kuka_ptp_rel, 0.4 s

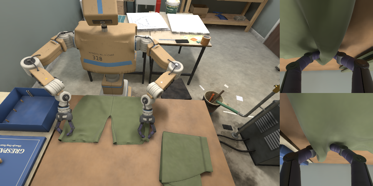R joints 89 25 -99 85 -57 -35 53, 584 -195 813, 62 0 -79, 0 100 0, 14, tips 0 -16 142, 0 14 142. L joints 83 42 -89 90 -54 -34 36, 582 298 814, 62 1 -79, -1 100 0, 16, tips 0 16 143, 0 -16 143. Torso joints 413. Base. Camera 936 232 1630, -66 2 -75, -2 100 4

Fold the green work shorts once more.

R: PTP_REL {A1 -0.05, A2 0.02, A3 -0.05, A4 0.01, A5 0.09, A6 -0.03, A7 -0.02}
R: GRIP(0.0)
R: SET_thumb({thumb_x 0.0, thumb_y 16.7, thumb_z -4.8})
R: SET_index({index_x 0.0, index_y -19.2, index_z -6.7})
L: GRIP(0.0)
L: SET_thumb({thumb_x 0.0, thumb_y -21.4, thumb_z -8.2})
L: SET_index({index_x 0.0, index_y 25.8, index_z -11.1})
